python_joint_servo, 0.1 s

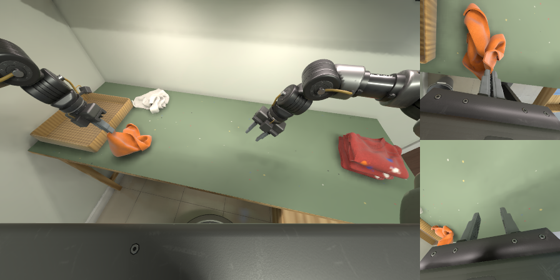R joints 95 43 -99 116 -62 3 16, 491 -186 908, 8 36 -93, -53 -78 -34, 45. L joints 111 63 -112 106 -72 17 -54, 481 404 949, 5 -25 -97, -15 -96 25, 3. Torso joints 698. Base. Head 0 54. Camera 123 0 1383, 58 0 -81, 0 -100 0
right.servo_j([1.651, 0.755, -1.732, 2.018, -1.075, 0.045, 0.272])
right.gripper.move(0.045)
left.servo_j([1.945, 1.107, -1.961, 1.847, -1.262, 0.304, -0.950])
left.gripper.move(0.003)
torso.move(0.698)
base.move(0.000, 0.000, 0.000)
head.move(0.001, 0.951)

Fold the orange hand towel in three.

right.servo_j([1.646, 0.781, -1.716, 2.001, -1.057, 0.087, 0.283])
right.gripper.move(0.057)
left.servo_j([1.978, 1.092, -1.920, 1.869, -1.263, 0.342, -0.968])
left.gripper.move(0.000)
head.move(0.003, 0.950)
